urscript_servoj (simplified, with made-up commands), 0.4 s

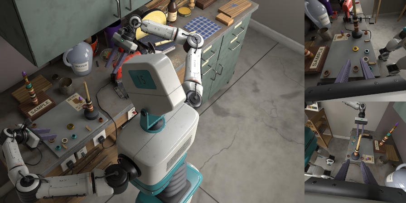R joints 117 58 -99 87 -43 79 126, 489 -194 257, 6 66 -74, 100 -8 0, 44. L joints 95 51 -105 73 -38 68 -82, 543 196 73, 0 -71 -70, -100 1 0, 38. Torso joints 349. Base. Camera -377 598 1436, 38 -50 -78, -78 -63 2
right: servoj([2.0355, 1.0122, -1.7305, 1.5246, -0.7423, 1.3830, 2.1911])
right: rq_move(167)
left: servoj([1.6515, 0.8826, -1.8330, 1.2705, -0.6649, 1.1892, -1.4354])
left: rq_move(180)
set_torso([0.349])
set_base([0.000, 0.000, 0.0000])

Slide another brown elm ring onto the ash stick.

left: servoj([1.6276, 0.8856, -1.8248, 1.2109, -0.6625, 1.2261, -1.4845])
set_base([0.000, 0.000, -0.0004])
